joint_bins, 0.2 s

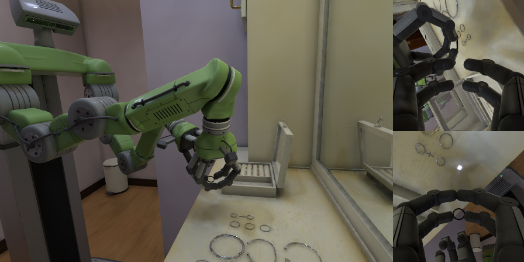R joints 1 53 46 10 128 153 -95, 650 -158 71, -11 21 -97, -83 -55 -2, 0, tips 18 -8 130, 18 4 130, -18 16 131, -18 -16 131. L joints -26 22 15 105 155 101 129, 630 -99 106, 70 -47 -54, -29 50 -82, 12, tips 18 14 131, 18 -14 131, -18 -14 131, -18 14 131. Torso joints 559. Camera 752 -654 311, -26 94 -20, 96 26 -5

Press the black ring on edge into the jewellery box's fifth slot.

130 127 134 124 123 142 124 0 128 128 128 128 128 128 128 128 128 128 128 128 125 131 127 124 126 126 130 24 128 128 128 128 128 128 128 128 128 128 128 128 125
